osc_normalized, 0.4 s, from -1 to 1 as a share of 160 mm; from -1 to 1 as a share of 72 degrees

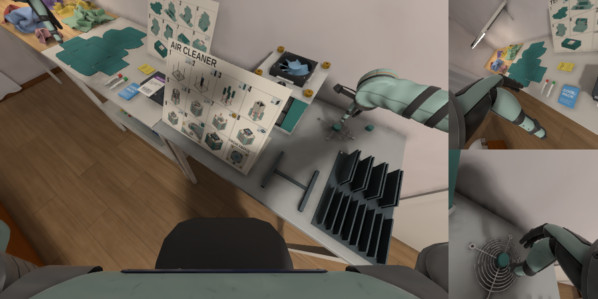R 539 -464 70, 0 0 -100, 53 -85 0, 44, tips 12 11 104, 18 68 105, 3 68 105. L 658 475 293, -2 -2 -100, -85 -53 2, 81, tips 13 11 103, 18 -88 105, 3 -90 105. Base. Head 0 52. Camera 149 0 516, 49 0 -87, 0 -100 0

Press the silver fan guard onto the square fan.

[-0.004, -0.005, -0.186, 0.000, 0.000, 0.000, -0.10, 0.000, 0.000, 0.000, 0.000, 0.000, 0.000, 0.000, 0.000, 0.000, 0.000, 0.000, 0.000, 0.000, 0.000, 0.000, -1.00, 0.000, 0.000, 0.000, 0.000, 0.000, 0.000, 0.000, 0.000, 0.000, 0.000, 0.000, 0.000, 0.000, 0.000]
